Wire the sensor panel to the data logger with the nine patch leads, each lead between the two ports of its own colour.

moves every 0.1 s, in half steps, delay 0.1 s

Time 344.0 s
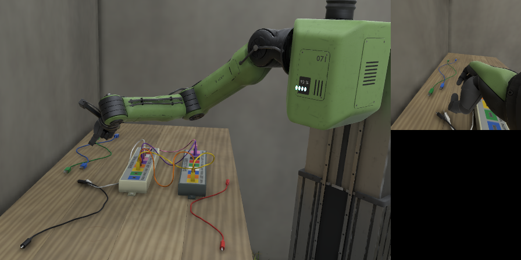C517 R423604548453586522519485597014t517527606i517568608m506544575r490540566e500570558

R502562496490514490500
R502532500494506494500
hold
hold
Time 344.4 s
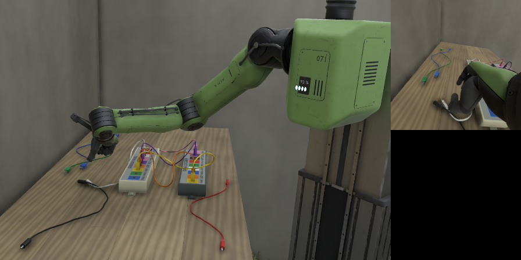C517 R424615547461590520527491596014t517527606i517568608m506544575r490540566e500576549

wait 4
R500498500500500500500
hold
hold
R500500500
R498500502
R488506504498500498500
R478512506496500494500
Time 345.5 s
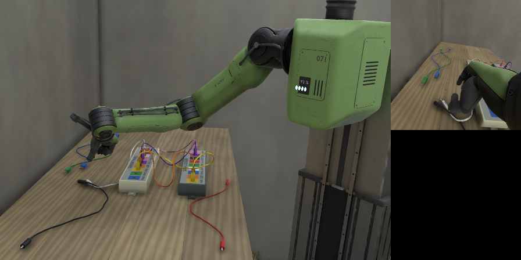C517 R423615547461590520527491596014t517527606i517568608m506544575r490540566e499576549

R470516506494502490500
R468518506492504490500
R470522506492504492500
R474524506492504492500
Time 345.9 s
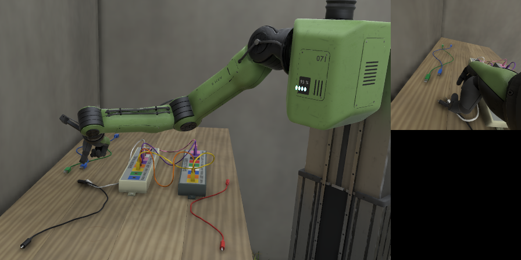C517 R417619549468593516528494596014t517527606i517568608m506544575r490540566e495575543

R474528506490502494500
R476534506490500496500
R480544506492496498500
R482550504492494500500
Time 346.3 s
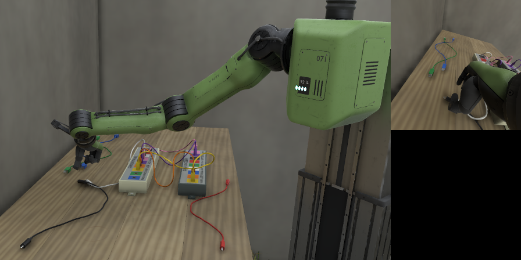C517 R412626550472596509529499596014t517527606i517568608m506544575r490540566e490573537

R488548502494492502500
R494540500496492502500
R500532500498494502500
R500524500498496502500
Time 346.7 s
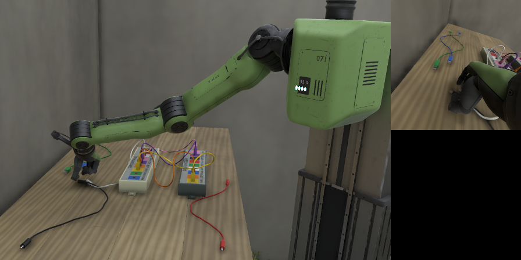C517 R409636550471596503524504597014t517527606i517568608m506544575r490540566e489573533

R500520502498496502500
R500516500
R500514500498498500500
R500510500498498500500
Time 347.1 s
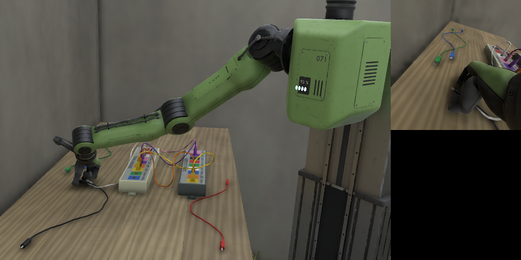C517 R409641550470595501521505598014t517527606i517568608m506544575r490540566e490574533

R500506498
hold
hold
R502504498t500502500i500498500
R504504498500500498500t501510497i502491497m500500498r500500498
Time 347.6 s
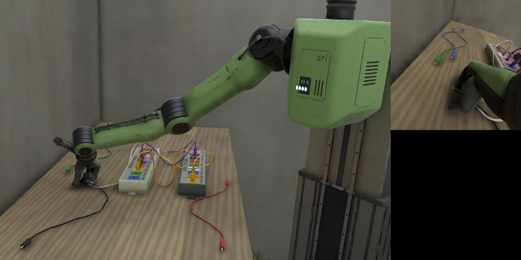C517 R409641551470595501521506598014t517527606i517568607m506544574r490540566e490574532

Rt502517493i503484493m500500497r500500497
Rt502520490i503482490m500500497r500500497
Rt499495501i498505503m500500502r500500501
Rt499493502i496507503
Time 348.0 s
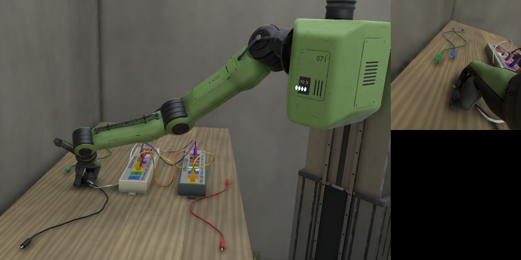C517 R410642550471596501521505598002t518535604i521559605m506544571r490540564e490575532

Rt499492503i492509504
Rt500499502i497498502m500500502r500500501
Rt500503501i500496501
Rt500505500i500495500
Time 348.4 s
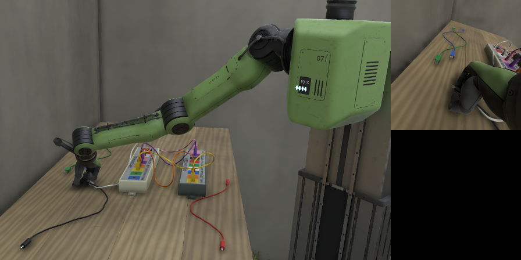C517 R410641550471596501521505598011t517528607i518564608m507544574r490540566e490574532

Rt500505500i501495500
Ri500495500
Rt500499499i500499500
Rt501502497i501497498m500500498r500500499
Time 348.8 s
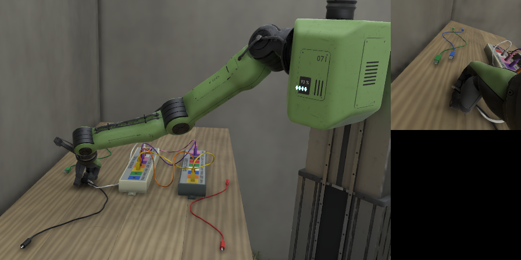C517 R410641551471596501521505598004t517533607i518559608m507544575r490540566e490574532

Rt501505496i501495496m500500497r500500497
R500504498t501507497i501494497m500500497
Ri501493498m500500497r500500497
Rt500506498m500500497r500500497
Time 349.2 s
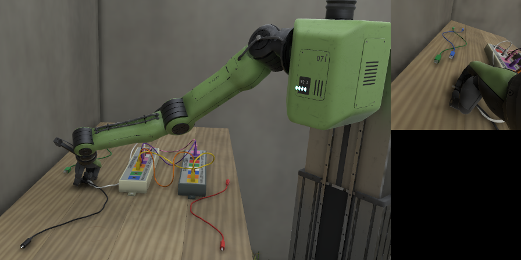C517 R410641550471596501521505598003t518533605i519558606m507544572r490540563e490575532

Rt500507498m500500497
Ri501493497m500500497r500500497
hold
Rt501507497m500500497r500501497
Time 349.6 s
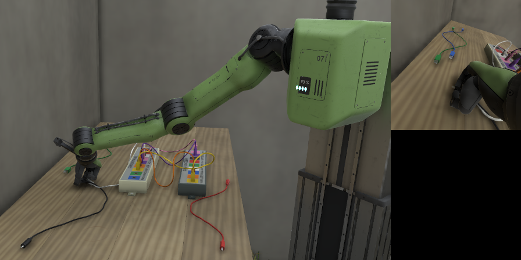C517 R410641550471596501521505598002t517534606i518558607m507544568r490540560e490575532

hold
Rm500500497r500501498
R500498498500502500500t501508497i501491496r500501498
R500490498500504498500m500501498
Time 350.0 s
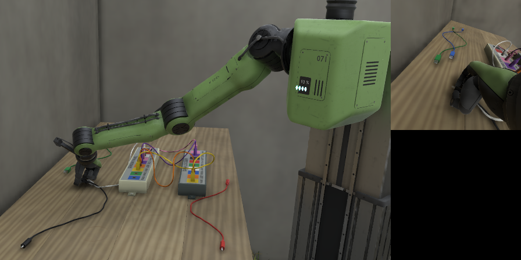C517 R410641550471596501521505598002t517534606i518558607m507544565r490541557e490575532

R500478498502504498500t501507497i501492496r500501499
R500470500502506498500t501504499i501495498m500501499
R502460502502508496500t501503499i501496498
R500450502502510496500
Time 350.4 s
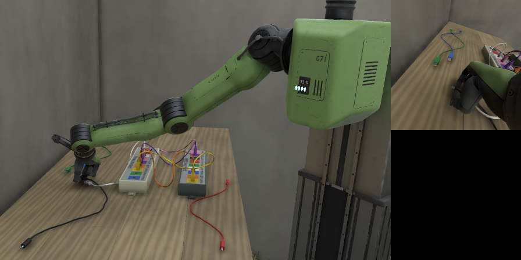C517 R410638550472596503524504597002t517534606i518558608m507545563r490543556e489574532

R500442502502514496500i501495497m500500501r500500501
R502438502502516494500
R504436506502520494500
R506434512500524496500
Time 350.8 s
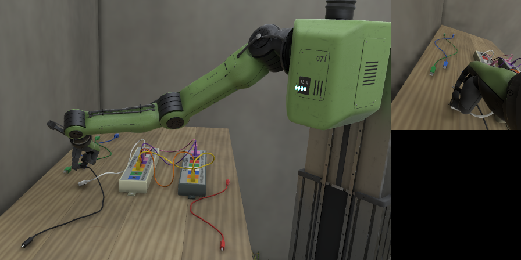C517 R410626551476597507534501594003t517534606i518558608m507545563r490543556e486570533

R508442518500528496500
R514454526498536494500
R520464532498540494500
R522472534498542496500
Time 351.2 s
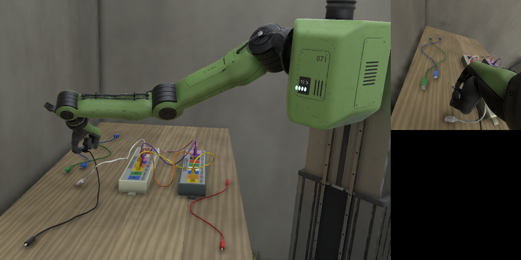C517 R412613555482598511553500585003t517534606i518558608m507545564r490543556e481562532

R526478538498542496500
R530478538498542496500
R532478534498540496500
R534476532498540494500
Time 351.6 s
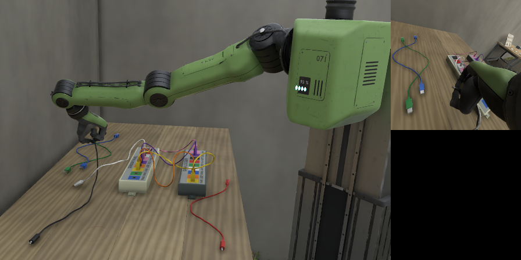C517 R418608563489598514577500563003t517534606i518558608m507545564r490543557e476553532

R536492528500536496500
R532518524504526498500
R524540518506512498500
R516556510508498500500
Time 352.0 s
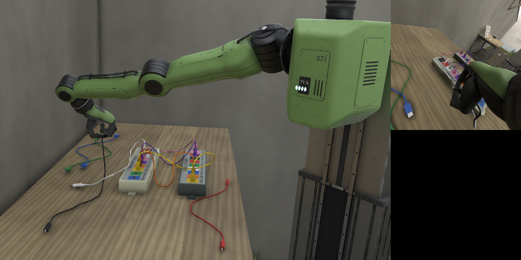C517 R425607569495599516591498541003t517534606i518558608m507545564r490543557e474546533

R508564504508490502500
R506564502508486502500
R504562502506484504500
R502562502506482504500
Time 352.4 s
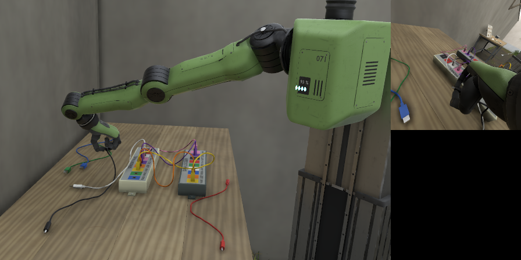C517 R428620571494597522589495546003t517534606i518558608m507545564r490543557e475552531

R502560500506482506500
R502556500504484506500
R500546500502486506500
R500536500502488504500
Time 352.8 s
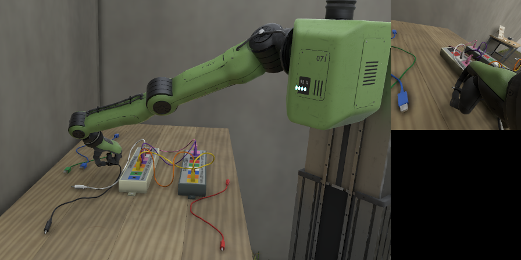C517 R428633571488596525583496556003t517534606i518558608m507545564r490543557e479560530

R500526500502490504500
R500518500
R500512500500496502500
hold
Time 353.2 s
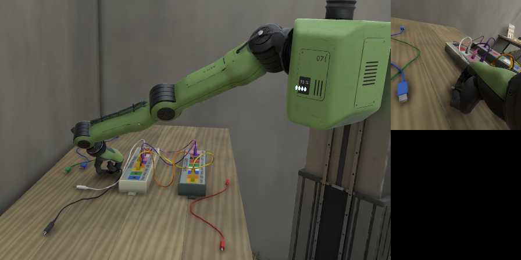C517 R428640572483595525578498562003t517534606i518558608m507545564r490543557e481564529

R500500498
hold
hold
hold
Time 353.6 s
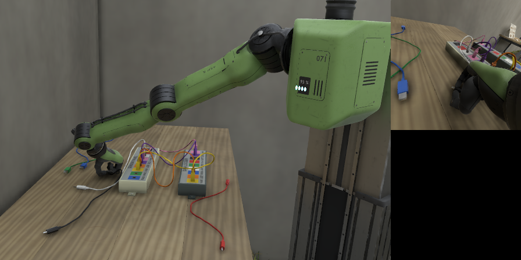C517 R428640571483595524578498563003t517534606i518558608m507545564r490543557e481564529

hold
Rt501502500i501496498
Rt500501500i500499499
Rt500499500i500501500
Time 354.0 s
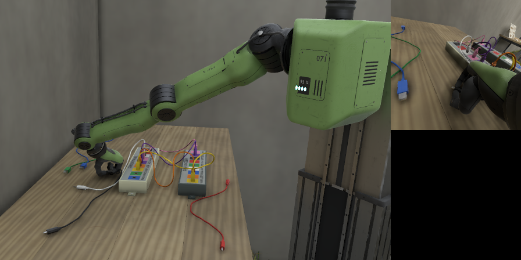C517 R428640571483595524578498563003t517534606i518558608m507545564r490543557e481564529

Rt500498500i500502500
Rt500496500i500503500
Rt500495500i499505500
Rt500495500i499507500m500499505r500498504
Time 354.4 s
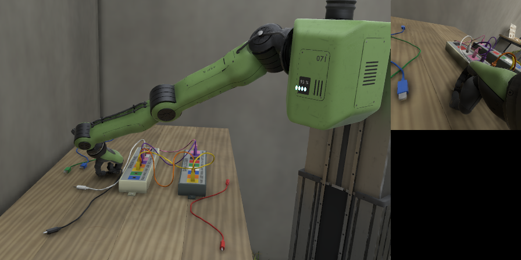C517 R428640571483595524578498563007t517531607i518560608m507545564r490543556e481564529

Rm500500506r500499505
Rm500500506r500499505
Rr500499505
Rm499500503r500499504
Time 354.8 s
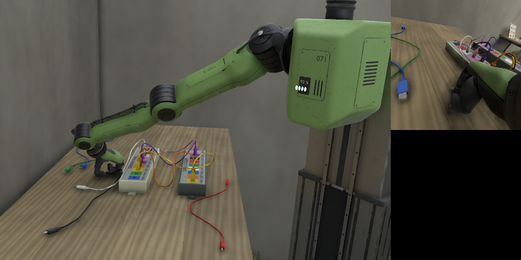C517 R428640571483595524578498563015t517526607i517567608m507545569r490541561e481564529

Rm499500504r500499503
Rm499500504r500500502
Rm500499504
Rm500499504
